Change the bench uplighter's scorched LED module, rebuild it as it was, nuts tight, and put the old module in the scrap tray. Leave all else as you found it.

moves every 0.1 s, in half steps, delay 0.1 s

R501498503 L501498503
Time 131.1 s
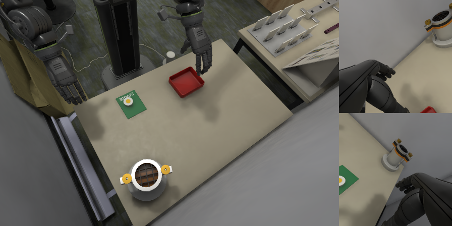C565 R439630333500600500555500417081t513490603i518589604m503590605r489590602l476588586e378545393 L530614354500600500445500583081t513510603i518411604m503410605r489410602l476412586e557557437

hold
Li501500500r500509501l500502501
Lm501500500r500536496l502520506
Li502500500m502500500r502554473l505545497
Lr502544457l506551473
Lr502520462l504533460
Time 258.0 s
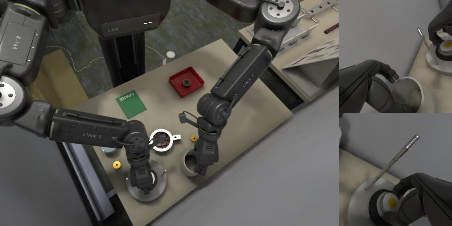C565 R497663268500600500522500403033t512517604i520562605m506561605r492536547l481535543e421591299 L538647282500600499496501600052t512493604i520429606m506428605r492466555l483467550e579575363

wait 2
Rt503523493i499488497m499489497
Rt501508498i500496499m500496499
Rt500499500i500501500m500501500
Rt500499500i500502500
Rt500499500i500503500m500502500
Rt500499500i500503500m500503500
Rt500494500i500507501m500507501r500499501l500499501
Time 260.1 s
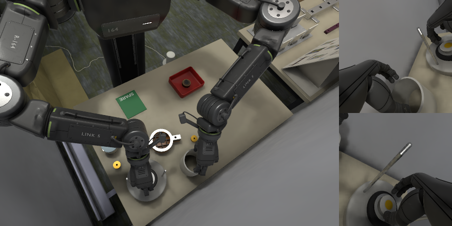C565 R498659268500600500522500403037t513518604i520565605m505568605r492534554l482533548e421590299 L538647281500600500496500600052t512493604i520429606m506428605r492466555l483467550e579576363

hold
hold
hold
R500500504t500503500i500497500m500498500
Rt500506500i500495500m500495500
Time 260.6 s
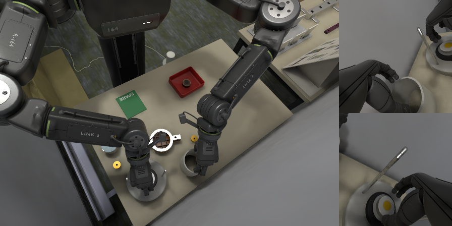C565 R498658268500600500522500403045t513511604i520568605m505568605r491534556l482533550e421588299 L538647281500600500496500600052t512493604i520429606m506428605r492466555l483467550e579575362

Ri500495500
Rt500505500i500495500m500495500
Rt500504500i500495500m500496500
Rt500504500i500495500m500496500
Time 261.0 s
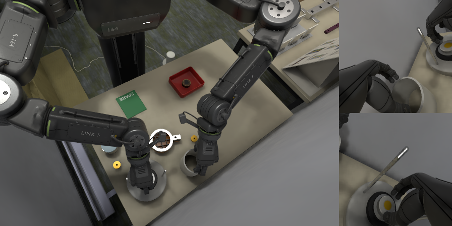C565 R498659268500600500522500403033t513517604i520562605m505562605r491534556l482533550e421589299 L538647281500600500496500600052t512493604i520429606m506428605r492466555l483467550e579575362

Rt500504500i500495500m500496500
Rt500504500i500495500m500496500
Rt500504500i500495500m500496500
Rt499504500i500495500m500496500
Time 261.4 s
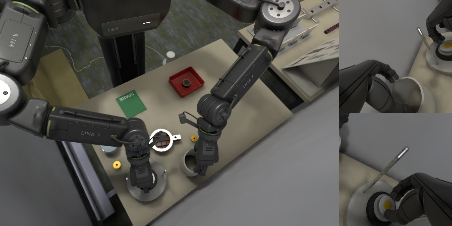C565 R498659268500600500522500403023t513521605i520556605m505557605r491534556l482533550e421589299 L538647281500600500496500600052t512493604i520429606m506428605r492466555l483467550e579575362

Rt499504500i500495500m500496500
Rt500504500i500495500m500496500
R498504504t500505500i500496500m500496500
R498512504t500505500i500497500m500496500
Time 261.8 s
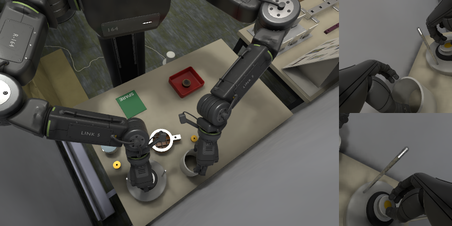C565 R498659268500600500522500403013t513526605i520550605m505552605r491534556l482533550e421589299 L538647281500600500496500600052t512493604i520429606m506428605r492466555l483467550e579575362

R499516502t500501500m501500500
R499518502t501508497i499495498m500496498r500500499l500500499
R499518502t500502500i500499500m500498500r500499500l501500500
R499522502t501508498i499497499m499497499r500500499
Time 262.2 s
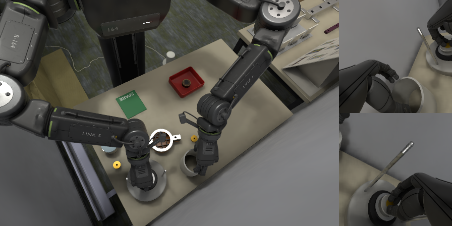C565 R498661268500600500523500403004t513531604i519545605m505549604r491534555l482533549e421590299 L538647282500600500496500600052t512493604i520429606m506428605r492466555l483467550e579575362

R499522502t502516494i499493497m499494497r500500498l500500498
Rt503525487i498488494m499489494l500500498
Rt503520490i498491496m500492496r500500497
R498518504502500501500t503516492i498494497l501500498
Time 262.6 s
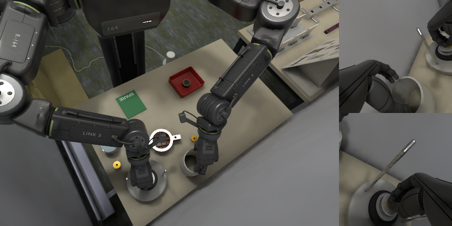C565 R498661268500600499522499403000t512540601i519541602m504543602r492534553l482533548e421591299 L538647282500600499496501600052t512493604i520429606m506428605r492466555l483467550e578575362

Rt504513493i498495498r500500498
Rt504512495i499496499m500495498r500500498l501500498
Rt503510496i500497500m500496499r500500498l500500498
Rt503508497m500497499r500500498
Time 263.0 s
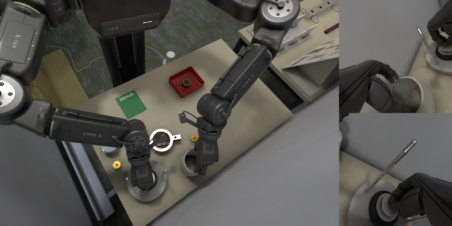C565 R498661268500600500522499403000t512540601i518542602m505544603r492534551l483533546e421591299 L538647282500600499496501600052t512493604i520429606m506428605r492466555l483467550e579575362

R498506504t502504498i500501501m500501500 Lt500506500i500494500m500494500
R498486504t501486504i501516504m500515503r500500501l500500501 Lt500511500i500488500m500489500
R498452504502496501500t501465505i501534504m501527504r500501504l500500503 Lt500516499i500485499m500484500
R499408502500488500500t501460502i502536502m500533502e477446498 Lt500513499i500488499m500488500
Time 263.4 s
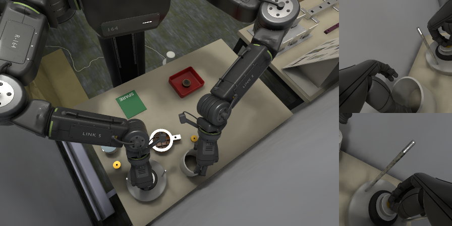C565 R498660268500600500522500403005t512533603i519549605m505552605r492533550l482533545e421591299 L538647281500600500496500600068t512501605i520420606m506420606r492466555l483467550e578575362

R492378507500478500500t500470499i500526498m500525499r500500503e464430501 Le500502500
R483366516500470500500l500500501e451424506
R466376530500464500500r500500502l500500501
R441398550500460500500i500501500l500500501
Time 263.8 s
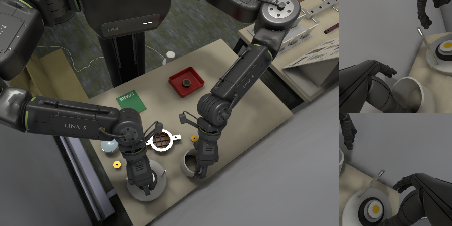C565 R496642269500600500534500406072t512498605i520582605m506582605r492534554l482533548e416581299 L538647282500600500496500600081t512511603i520413605m506411606r492466555l483467550e579575363

R419428568500458500500l500500501
R402458580502458501500l500500501
R395484587502458501500
R391502590502458501500l501500501e372506570
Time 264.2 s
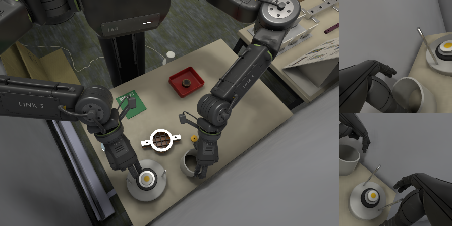C565 R483630279500600500555500417073t512497604i520582605m506582605r492534555l482533549e398574304 L538647281500600500496500600081t512511603i520413605m506411606r492466555l483467550e579575363

R397526586502458501500
R410554577502458501500
R431584562502458501500
R454610540502458501500
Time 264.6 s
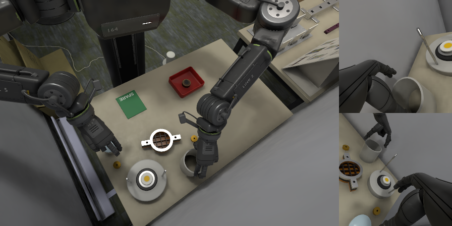C565 R467635292500600500573500432073t512497604i520582605m506582605r492534555l483533550e377577316 L538647282500600500496500600081t512511603i520413605m506411606r492466555l483467550e579576363

R475614524502462501500
R489602510500466500500
R497572507500476500500
R498540504500486500500
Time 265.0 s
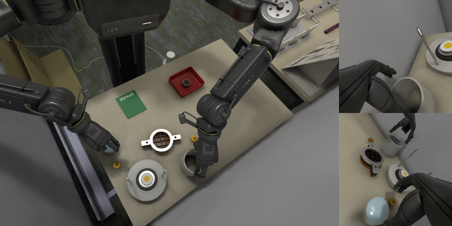C565 R463653296500600500586500449073t512497604i520582605m506582605r492534555l483533550e372584320 L538647281500600500496500600081t512511603i520413605m506411606r492466555l483467550e579576363

hold
hold
hold
R501498503
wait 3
R503498504
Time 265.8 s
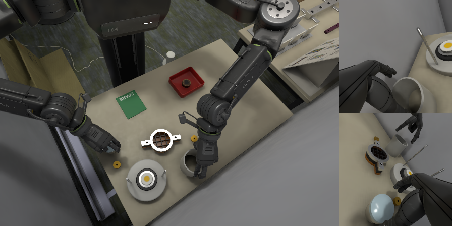C565 R462656296500600500588500453073t512497604i520582605m506582605r492534555l483533550e373585319 L538647281500600500496500600081t512511603i520413605m506411606r492466555l483467550e579576363

hold
hold
hold
R501516503 L503516504
R501532503 L505534504
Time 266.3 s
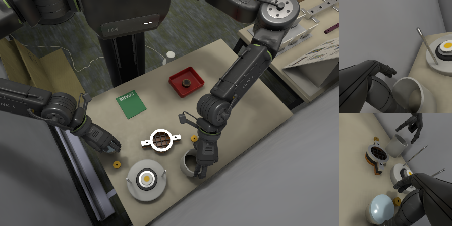C565 R463656296500600500588500453073t512497604i520582605m506582605r492534555l483533550e373585319 L538647281500600500496500600081t512511603i520413605m506411606r492466555l483467550e579576363

R501550503e518516486 L505544504
R502556501e518520486 L503542504
R501552503e518516486 L501528503
R500542504e516518490 L501514503
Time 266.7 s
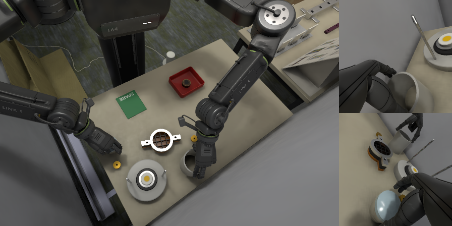C565 R463664296500600501588501453073t512497604i520582605m506582605r492534555l483533550e375588318 L538654282500600500496500600081t512511603i520412605m506411606r492466555l483467550e578579362

R500526504
hold
R501504503 Li500498499
hold
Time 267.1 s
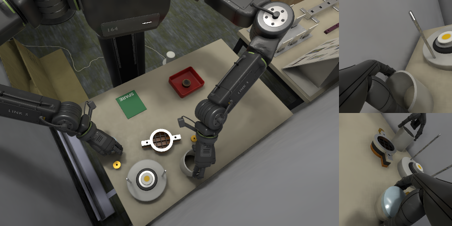C565 R463669296500600500588500453073t512497604i520582605m506582605r492534555l483533550e377590317 L538655282500600500496500600081t512511603i520412605m506411606r492466555l483467550e578580362

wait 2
Rt500506500i500495500m500494500
R500498500
Rt500505500i500495500m500495500
Rt500505500i500495500m500495500 Li500497499
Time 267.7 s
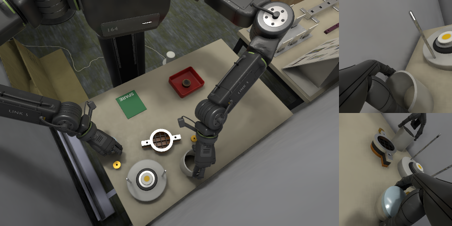C565 R463669296500600500588500453065t512501604i520578605m506578605r492534555l483533550e377590317 L538655282500600499496501600081t512511603i520412605m506411606r492466555l483467550e578580362

Rt500505500i500495500m500495500
Rt500505500i500495500m500495500
Rt500505500i500495500m500495500 Li499500500
Rt501500500i500495500m500495500 Li500501500
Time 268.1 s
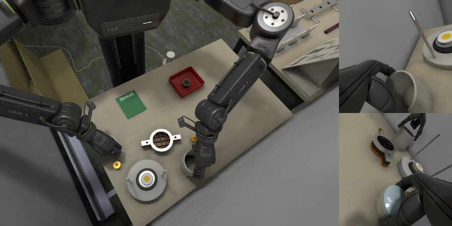C565 R463669296500600500588500453054t512506604i520572605m506572605r492534555l483533550e377590317 L538655282500600500496500600081t512511603i520409604m506411606r492466555l483467550e578581362

Rt500501500i500499500m500499500
Rt500508500i500498500m500498500r500500499l500500499 Li500501500
Rt500516499i499496500m500497499r500500497l500500498
Rt501518499i499493500m500494499
Rt501515499l500500498
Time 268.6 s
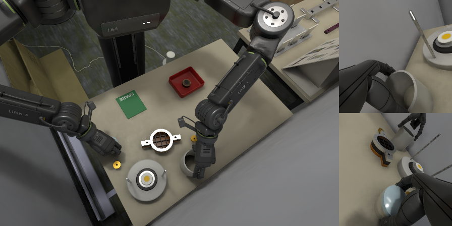C565 R463669296500600500588500453051t512507604i520571605m506571605r492534554l482533549e377590317 L538655282500600500496500600081t512511603i520411604m506411606r492466555l483467550e578580362

Rt501515498i499490499m500491498r500500498l501500498
Rr500500498
Rm499491499r500500498l500500498
hold
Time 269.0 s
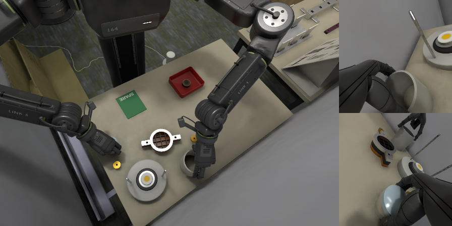C565 R463669296500600500588500453050t512508604i520570605m506570605r492534551l483533546e377590317 L538655282500600500496500600081t512511603i520411604m506411606r492466555l483467550e578580362

Ri500492499m500493499r500500498l500500498
hold
Rt501516499r500500498l500501498
hold
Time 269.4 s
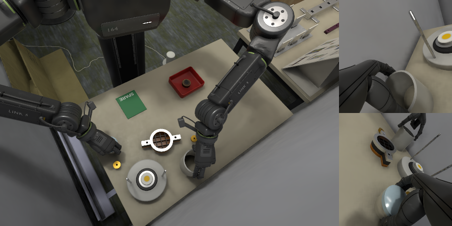C565 R463669296500600500588500453050t512508604i520570605m505570605r492534549l482533544e377590317 L538655282500600500496500600081t512511603i520411604m506411606r492466555l483467550e578580362

hold
Ri499492500r499501499l500501499
hold
R501492503
R501478503
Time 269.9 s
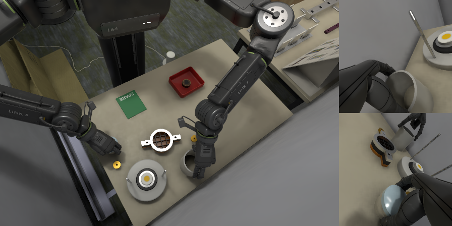C565 R463669296500600500588500453050t512508605i520570605m506570605r491535548l482535543e377590317 L538655282500600500496500600081t512511603i520411604m506411606r492466555l483467550e578580362

R501452503500504500500r500501499
R501422503500512500500
R502392501500522500500
R504372500500530500500
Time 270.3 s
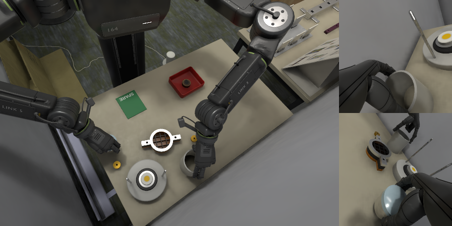C565 R463661296500600501586500449050t512508605i520570605m506570605r491535547l482535542e375588318 L538655282500600500496500600081t512511603i520411604m506411606r492466555l483467550e578580362

R515368492500538500500
R533374476500540500500e529456476
R559398455499542502500e565454447
R582428435499542502500e598460429
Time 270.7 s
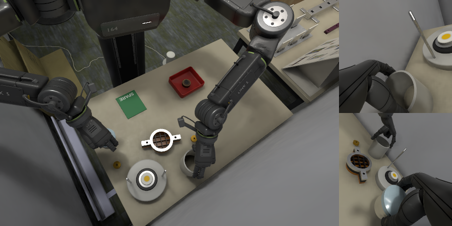C565 R466640294500600501574500433050t512508605i520570605m506570605r491535547l482535542e374582319 L538655282500600500496500600081t512511603i520411604m506411606r492466555l483467550e578581362

R599458423500542500500e620470424
R607480418498542499500
R608502416498542499500
R605524419498542499500
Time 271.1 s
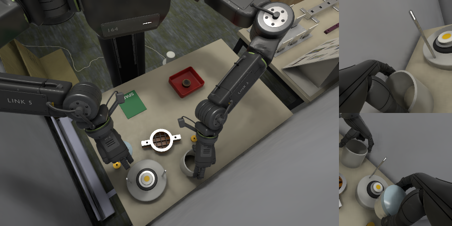C565 R482633280499600501556501417050t512508605i520570605m506570605r491535547l482535542e391576307 L538655282500600500496500600081t512511603i520411604m506411606r492466555l483467550e578581362

R591554430498542499500
R570586447498542499500e613544472
R545598466496540498500
R524590482496534498500
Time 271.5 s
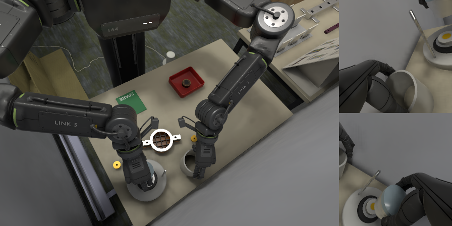C565 R496642269500600502534502406050t512508605i520570605m506570605r491536547l482535542e412579300 L539655282500600500496500600081t512511603i520411604m506411606r492466555l483467550e578580362

R509570495496524498500
R500552500498514499500
R499534502
hold
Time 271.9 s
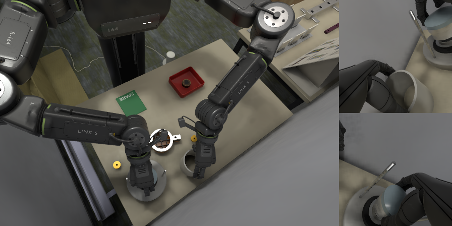C565 R498654267500600501521501402050t512508605i520570605m506570605r491535547l482535542e420586299 L538655282500600500496500600081t512511603i520411604m506411606r492466555l483467550e578580362

hold
hold
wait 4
R496500503
hold
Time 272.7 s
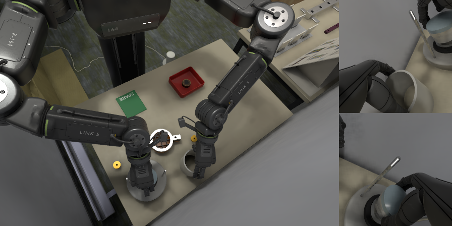C565 R498655267500600500521500402050t512508605i520570605m506570605r491535547l482535542e420588299 L539655282500600500496500600081t512511603i520411604m506411606r492466555l483467550e578580362

hold
hold
R499498502
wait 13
R496500503
R496502503
R496508503t502516498i498492499r500501500
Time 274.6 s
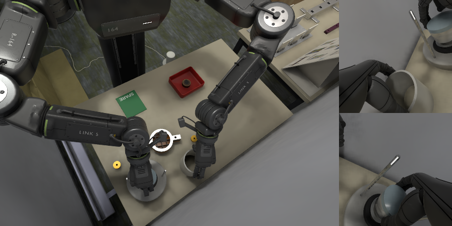C565 R498656267500600500521500402050t512508605i520570605m506570605r491535547l482535542e420588299 L539655282500600500496500600081t512511603i520411604m506411606r492466555l483467550e578580362

R498514504
R499518502
R499518502
hold
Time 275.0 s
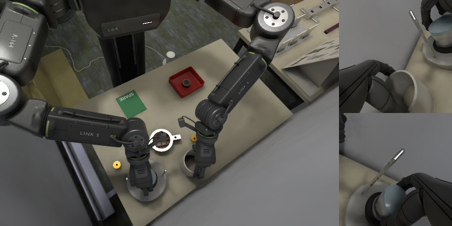C565 R497658268500600501521501402050t513508604i519571605m505570605r492536547l482535542e420589299 L538655282500600500496500600081t512511603i520411604m506411606r492466555l483467550e578580362

hold
hold
hold
Rt500516498i500491500
hold
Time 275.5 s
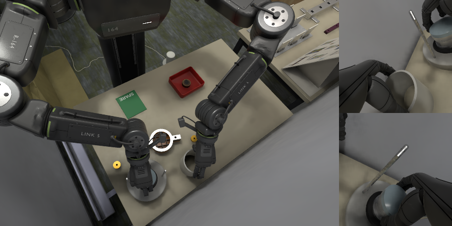C565 R497659268500600500521500402050t513508604i519571605m505570605r492536547l482535542e420590299 L538655282500600500496500600081t512511603i520411604m506411606r492466555l483467550e578580362

hold
hold
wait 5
Rt499516498
hold
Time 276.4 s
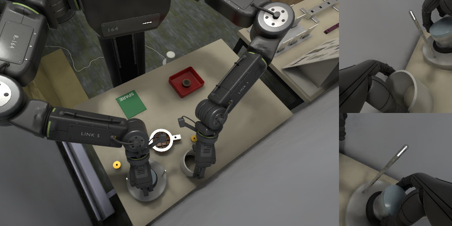C565 R497659268500600500521500402050t513508604i520570605m505570605r492536547l482535542e420590299 L538655282500600500496500600081t512511603i520411604m506411606r492466555l483467550e578580362

hold
hold
hold
hold
hold
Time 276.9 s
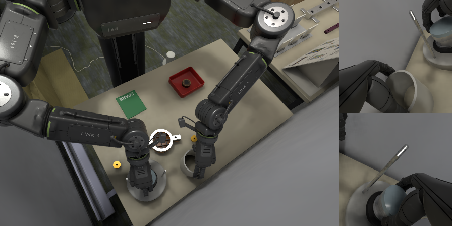C565 R497659268500600500521500402050t511508604i520570605m505570605r492536547l482535542e420590299 L538655282500600500496500600081t512511603i520411604m506411606r492466555l483467550e578580362

hold
Rt502516498
hold
R499500502t501509500i499495500m500496500 Lt500490501i500509501m499504499
Rt500501500i500499500m500499500
Rt499499500i500501500m500501500 L501500503t500496501i500506501m500504500
Rt500499500i500502500m500502500 Lt500496501m500501500
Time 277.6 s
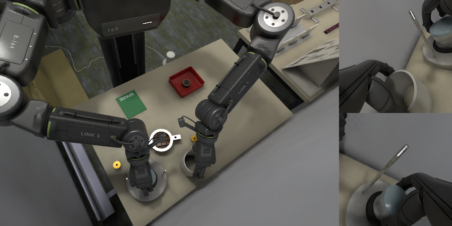C565 R497659267500600500521500402052t512507604i520571605m505570605r492536547l482535542e420590299 L539655282500600500496500600079t513506604i520414604m505414605r492466555l483467550e578580362

Rt500499500i500502500m500502500 Lt500482502i500512502m500508501r500500499
Rt500498500i500503500m500503500 Lt501465500i499518502m500515500r500500498l500500498
Rt500493500i500507500m500507500r500500501l500499502 Lt502453496i498525501m500521499r500500497
Rt501490500i500509500m500509500r500498505 Li498525501m500522499l500500498
Rt501492500r500499504l500499505 Li498526501r500500498l500500498
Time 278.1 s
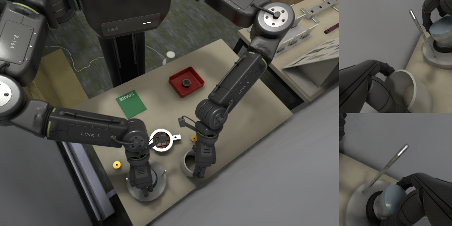C565 R497659268500600500521500402062t511502604i520577606m506576605r492536548l482534543e420590299 L539655282500600499496501600077t512504604i520415604m505415605r492466553l482467548e578581362

Rt501496500m500504500r500498505l500499503 Lt503456495r500500498
Rr500499504 Lr500500498l500500498
Rl500500501
Rl501500501 Lr499500498l500499498
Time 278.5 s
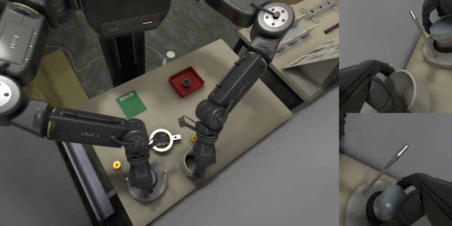C565 R497659268500600500521500402074t512496604i520582605m506582605r492534554l481533547e420590299 L539655282500600499496501600076t512504604i520415604m505415605r492466551l482467546e578581362

Rr500500501
R499490502r500500501l500500501
R499472502l500500501 Lr500499498l500499499
R499446502l500500501e499468497
R497418501l500500501e490452498 L499498502
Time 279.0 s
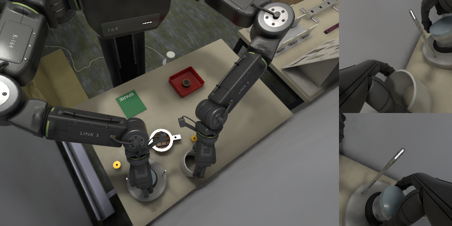C565 R497657267500600501520500402074t513496604i520582605m506582605r492534555l482533548e420590299 L539655282500600499496501600076t512504604i520415604m505415605r491466548l482465544e578581362

R485398499500494500500l500500501
R465390494500484500500
R439398489499470502500
R416416485500458500500l501500501
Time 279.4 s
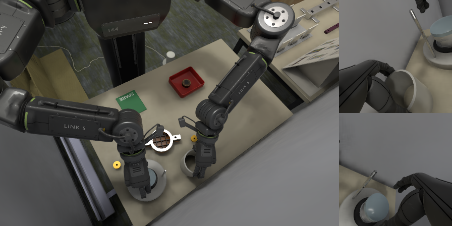C565 R494641267500600500525500403074t513496604i520582605m506582605r492534555l482533549e415581299 L539655282500600499496501600076t513504604i520416604m505415605r492465548l482465543e578581362

R398432481500448500500e380468538 L499494502
R391442477500442500500 L499482502
R398450481500444500500 L499458502
R416460485500452500500 L499426502e502456505
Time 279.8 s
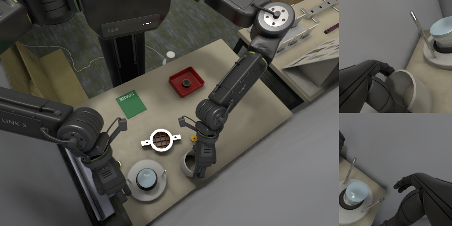C565 R478630263500600500552500415074t513496604i520582605m506582605r492534555l482533550e396576305 L539654282500600500496500600076t513504604i520415604m505415605r492465548l482465543e579580362

R441472490500464500500 L499396502500502500500e504440511
R467484495500478500500 L500378504500504500500e504430515
L501366503e504432520
R497496501 L501362503500504500500e501432521
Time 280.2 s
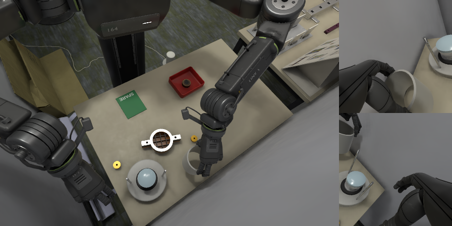C565 R468626261500600500568500427074t513496604i520582605m506582605r492534555l482533550e385575311 L539637282500600499497501600076t513504604i520415604m505415605r492465548l482465543e580572364

L493360501500504500500e493436514
L479364497500504500500e484440506
L457376488500504500500e469448490
L428400479500504500500t504457496r500499499l500500499e449456467
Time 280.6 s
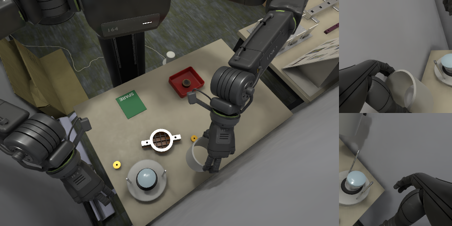C565 R468625261500600500569500427074t513496604i520582605m506582605r492534555l482533550e384575311 L537615281500600499499501600076t512504604i520415604m505415605r492465548l482465543e579561367

L402430469500504500500e431466450
L383460462500504500500e417480436
L375484461500504500500e408492432
L373506460500504500500e404506432
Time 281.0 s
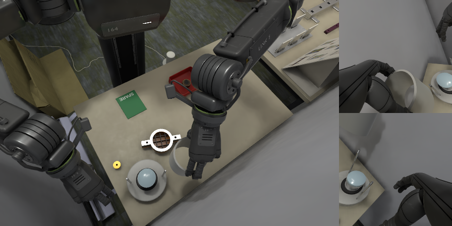C565 R468626261500600500568500427074t513496604i520582605m506582605r492534555l482533550e385575311 L521604275500600500502500600076t514505604i520416604m505415605r492465547l482465542e570554361

L382530464498504499500e408520437
L397560469497504501500e420534444
L424590477497504501500e440548454
L455616488t501456496r500499500e462560464
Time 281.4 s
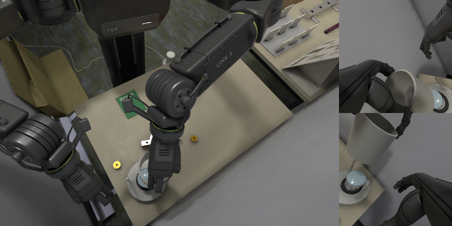C565 R468626261500600501568500427074t513496604i520582605m506582605r492534555l482533550e385575311 L502610269500600500504500600077t514505604i520415604m505415605r492465547l482465542e555556350

L479628497e480566473
L493632501499502502500e488568479
L498620504
L500596504
